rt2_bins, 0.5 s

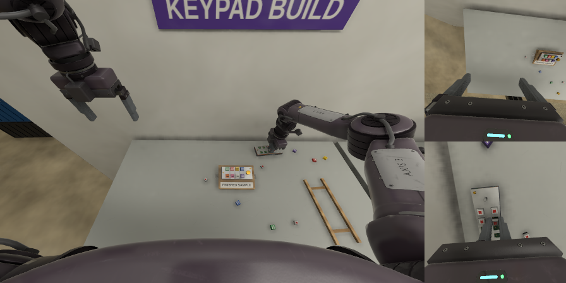R 594 -332 41, 0 0 -100, -100 -9 0, 15. L 432 275 431, 0 0 -100, 0 -100 0, 110. Base. Head 0 51. Camera 132 0 694, 62 0 -78, 0 -100 0

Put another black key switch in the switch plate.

0 128 129 116 128 128 128 255 127 128 128 128 128 128 0 128 128 128 128 128
